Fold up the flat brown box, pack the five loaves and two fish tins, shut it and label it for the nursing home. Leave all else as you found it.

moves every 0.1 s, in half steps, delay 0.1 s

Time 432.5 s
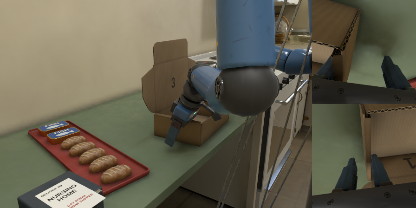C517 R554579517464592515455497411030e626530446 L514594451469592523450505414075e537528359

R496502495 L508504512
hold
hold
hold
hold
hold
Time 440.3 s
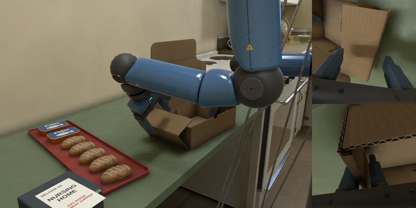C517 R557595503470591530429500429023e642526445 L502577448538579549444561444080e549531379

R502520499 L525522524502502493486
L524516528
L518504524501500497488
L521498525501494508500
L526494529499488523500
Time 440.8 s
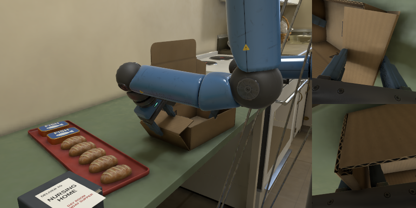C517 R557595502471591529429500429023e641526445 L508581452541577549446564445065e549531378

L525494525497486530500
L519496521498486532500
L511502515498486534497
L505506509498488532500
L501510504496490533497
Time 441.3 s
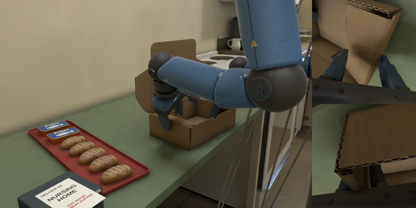C517 R557595502471591528430500429023e641526445 L513580458508586551437544436062e551527360

L499516503494492533483
L496524499489496531500
L498532501483500525490
L493534498479500519485
L492530496480500517490
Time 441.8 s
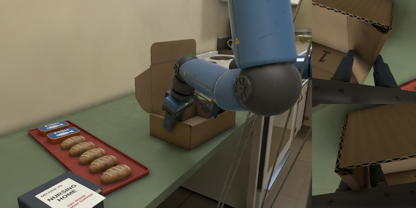C517 R557595502471591528430499429023e640526445 L512585456479589540430515430033e543527356

L492526496483500514489
L490520495489500510490
R499512503 L492520496493498504492
R501504502503500503493 L494524496
R499496503 L497524499497500499500
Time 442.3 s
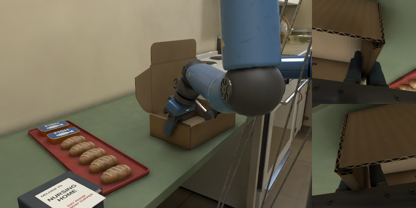C517 R557595502471591528430499429023e641526445 L510591455469590530430500429014e540528359

R501492502 L497520499
R501492502 L497512499
R500494500502500499500
hold
R498500501500500500494 L500502500500500500495
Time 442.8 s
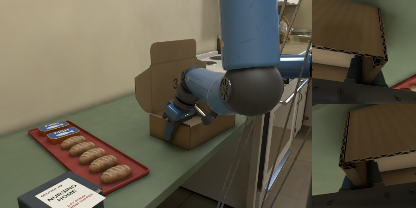C517 R557594503470591530430500429016e642526445 L509594455470590530430500429014e540528359

hold
hold
hold
R498500501500500500496 L500502500
R498508501500500500504 L500510500
R500520500 L500522500
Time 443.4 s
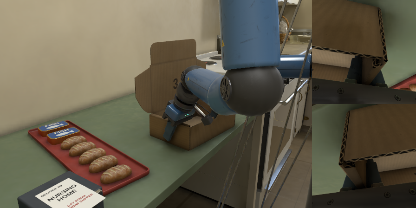C517 R557594503470591530430500429013e641526445 L509594455469590530430500429013e540528359

R500532500 L500534500
R500544500500500500510 L500544500497500499510
R499544498497502499504 L500544500499500498504
L500540500
R500540500498500501500 L498538501
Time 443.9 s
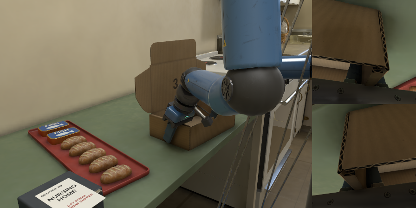C517 R557595503470590530430500429014e640526445 L510595455470591529430500429015e541528361

R500538500500500500493 L496536501501500504486
R499536503503502501490
hold
R498534501503500503500
R498534501503500503495 L495532504506500506494
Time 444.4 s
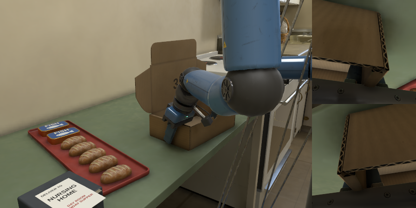C517 R557596503471591529430500429013e640527446 L510596454472592527430500429013e541529362

hold
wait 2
R498534501503500503510 L495532504506500506510
R498534501503500503508 L495532504506500506508
hold
hold
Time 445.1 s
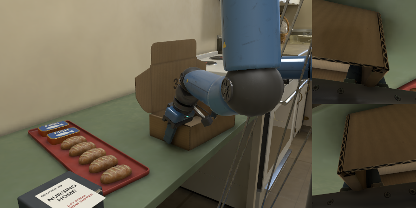C517 R557596503471591529430501429013e640527446 L510596454473592528429500429023e541529361

hold
hold
hold
hold
hold
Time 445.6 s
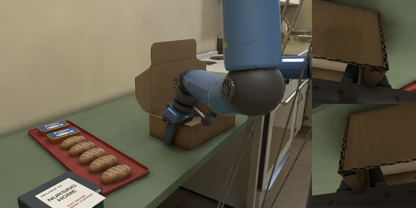C517 R557596502471592527431499428021e640527445 L510596454473592529429501430021e541529361

hold
R498522507508504504515 L492522501503498510540
R498510507 L490512503503498510540
R496496508 L489500504505498509540
R496478506 L489482506505498509540
R497446503 L491452505504500507531
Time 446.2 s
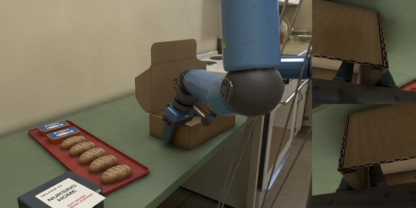C517 R557595502471592528430499429030e640527445 L510595454472592528429500429044e541529360

R501418502 L496424501503500503500
R501410502502498499500 L499412496
R502416506501494497500 L495414491500496500500
R505442515501482496500 L476444470501484496500
R507472523499470492500 L456478449501474491500
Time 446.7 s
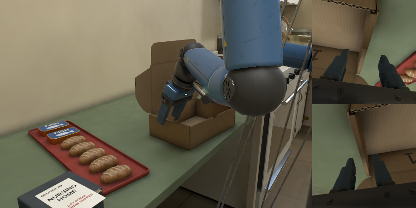C517 R556574503470591529431501427036e642526444 L508575454470591529430500428061e541528359

R509484527501466489500 L442494439501468491500
R510484524500464487500 L435500441501466491500
R510484524500464487500 L429504450501464489500
R511486526501464489500 L425506457501464489500
R511486528501464489500 L422506467501466489500
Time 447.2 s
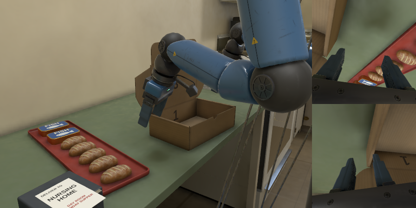C517 R559567510471594520458506409036e632528444 L492572439471593522455507411075e553527360

R509486529500466487500 L419508476499466490500
R509484527500466487500 L418508489499466490500
R510484524500464487500 L422510505501466489500
R510484524500464487500 L423512521501466491500
R509484527501464489500 L423514536501466491500
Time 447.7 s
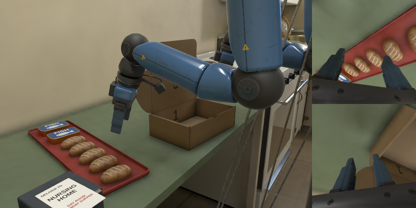C517 R562562518477597510496509401036e620532453 L468574435476596513490511401075e543532381

R511484526503464489500 L423514542501464489500
R511484526505466490500 L424512546501466489500
R511484526508466493500 L424512546501466489500
R510484524513466496500 L424512546501466491500
R510484524515466495500 L426512545501466491500
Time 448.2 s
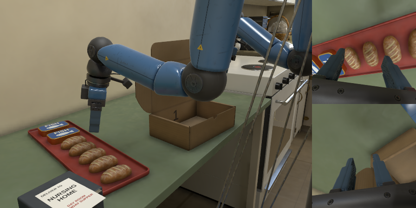C517 R565558525483598508530513406036e615532459 L447578447483598507525511404075e519530398

R511482526515468493500 L426514545501466491500
R511482526515468493500 L426514545501466489500
R510484524516466491500 L426512545503466489500
R510486524516468491500 L428512542503468491500
R509486522513470489500 L431512541501470491500
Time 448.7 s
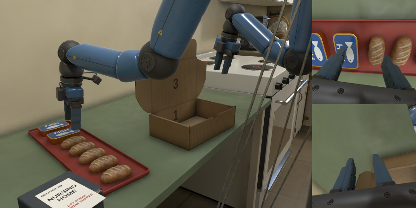C517 R568553532485597517560523423036e613532462 L426582460491600504556508418075e495518414

R506490513508480493500 L456508527501480496500
R502496506
R502500499502500499500
hold
hold
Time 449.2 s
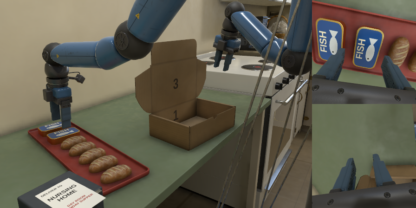C517 R569551535487597521569524432036e613532462 L418583464494600503566506425075e487512419

L504530499499500496500
L504558499496500493500
L504560499
L503544501500500500500
L502522499
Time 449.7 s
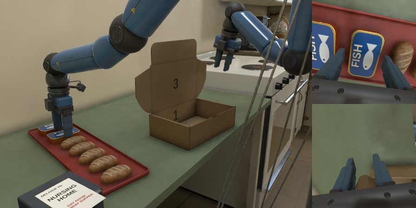C517 R569551535487597521569524432036e613532462 L419594464497600501566503425075e483506422

hold
L500498500
L500500500501500502495
hold
hold
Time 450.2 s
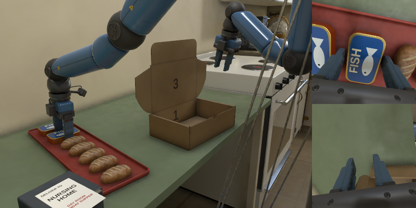C517 R569551535487597521569524432036e613532462 L419596464496600502566504425075e483507422

hold
L500500500500500500495
hold
L502500499500500500495
hold
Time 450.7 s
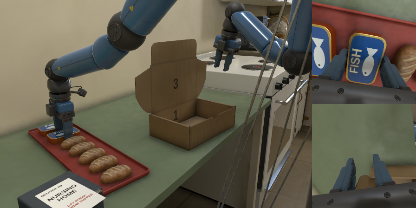C517 R569551535487597521569524432036e613532462 L419596464496600502566504425060e483507422

L500500500499500498495
hold
hold
hold
L501464497
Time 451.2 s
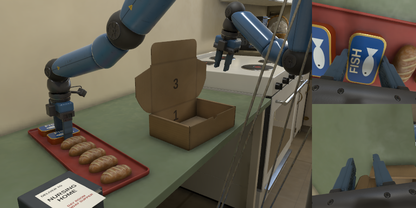C517 R569551535487597521569524432036e613532462 L419596464497600502566503425060e482506422

L508432493
L531436477
R502498499 L555456461500498500500
L573472447
L581480440
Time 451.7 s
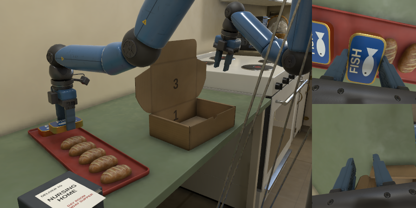C517 R569551535487597521569524432036e613532462 L425584459496600502566504425060e494517414

L585484437
L585484439500498500500
L585484439
L585484439
L585482437
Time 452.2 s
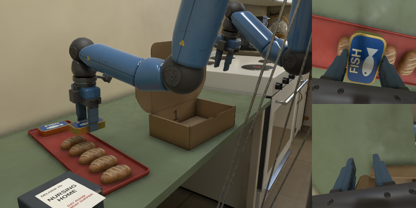C517 R569551535487597521569524432036e613532462 L451578441496600502567505426060e522531395

L585482439
L585484445501498497500
L586486455
L589488477
L589490501
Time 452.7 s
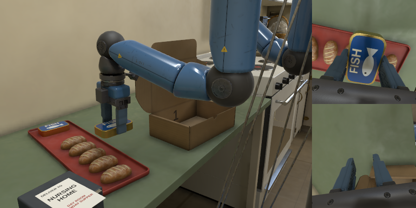C517 R569551535487597521569524432036e613532462 L474574427496600503568505427060e544532381

L590494523500498500500
L591496542
L589496553
L584496559
L582498566
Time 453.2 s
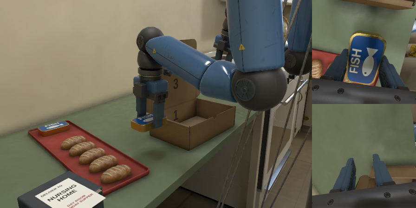C517 R569551535487597521569524432036e613532462 L497572434496600502568505427060e548530372

L578500571502498499500
L573500577
L573498581
L571498582
L570500580501498497500
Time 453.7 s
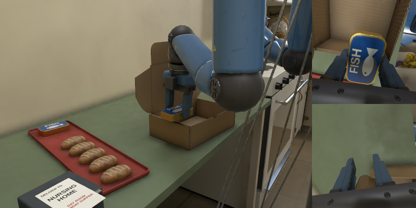C517 R569551535487597521569524432036e613532462 L520572456495600503569505428060e537532380

L571500582
L571498582
L570498580
L566502580502498499500
L544516572
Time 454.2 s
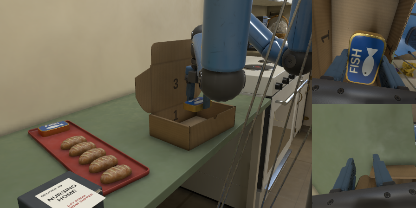C517 R569551535487597521569524432036e613532462 L539573478496600503570505429060e537531400

L517534560
L490552547
L471564539
L468564531
L475558525
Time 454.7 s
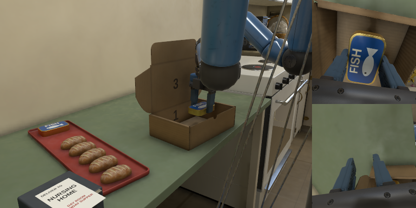C517 R569551535487597521569524432036e613532462 L540586492496600503570505429060e537529411

L485552513
L496542506
L500524500
hold
hold
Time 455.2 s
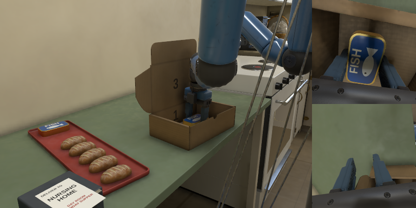C517 R569551535487597521569524432036e613532462 L537596494496600503570505429060e537529413

L499504498500500500510
L499504498500500500507
hold
hold
L500496500
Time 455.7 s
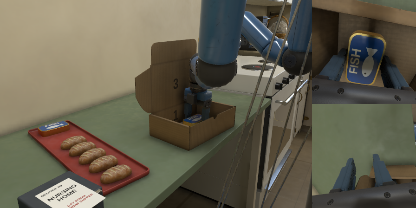C517 R569551535487597521569524432036e613532462 L537597494496600503570505429067e537529413

L502472499
L505444496
L517426482
L529420467500500500506
L528428455
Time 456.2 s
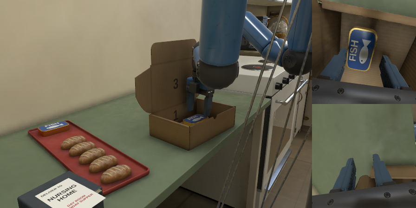C517 R569551535487597521569524432036e613532462 L540584491496600504570506429067e537529410

L517438448
L486460437
L456484428498502501500
L437496422
L430498422
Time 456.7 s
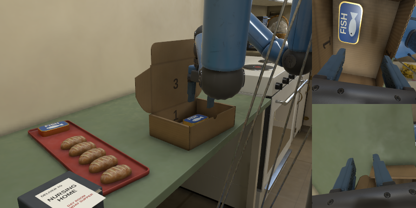C517 R569551535487597521569524432036e613532462 L537572475496600504570506428073e536532397

L430500422
L430502422
L430500422
L431500424499502503500
L429500424
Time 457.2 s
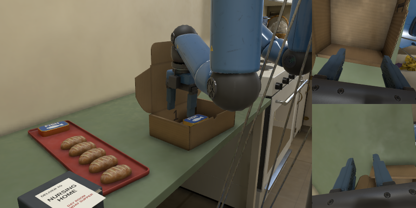C517 R569551535487597521569524432036e613532462 L515572451496600504569506428073e540531374

L427498425
L423492431501500502500
L419488438
L414484444
L411480451499502503500
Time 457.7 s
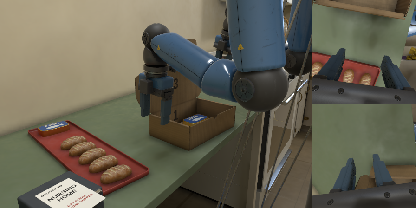C517 R569551535487597521569524432036e613532462 L494569432496600505569506428073e549530373

L408480463
L408480477499500503500
L411480499501500504500
L415480523502502508500
L417480544502502508500
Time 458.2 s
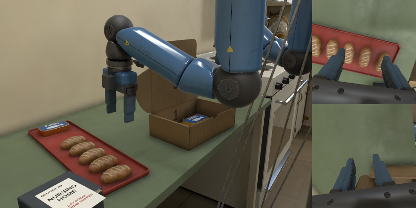C517 R569551535487597521569524432036e613532462 L472564428494600506568508427073e541532383

L418480558502500506500
L420480564
L420480566
L420480566499502498500
L420480564497502497500
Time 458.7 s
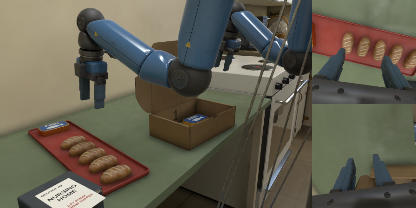C517 R569551535487597521569524432036e613532462 L447559446492599506567510427073e514529401

L420480564497500497500
L422480563499500496500
L422480563
L422480563501502502500
L422482563
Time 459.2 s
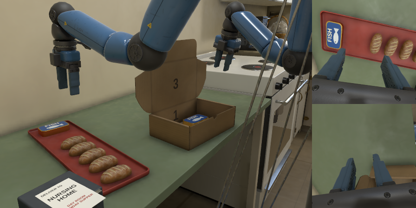C517 R569551535487597521569524432036e613532462 L425553464494600504567507426073e491515418

L422482563
L425482560
L430482556
L448488540
L476494518
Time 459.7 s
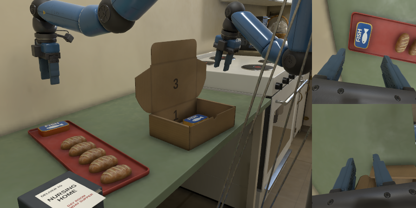C517 R569551535487597521569524432036e613532462 L406549479494600504566507426073e476496429

hold
hold
hold
hold
R500504500 L500504500
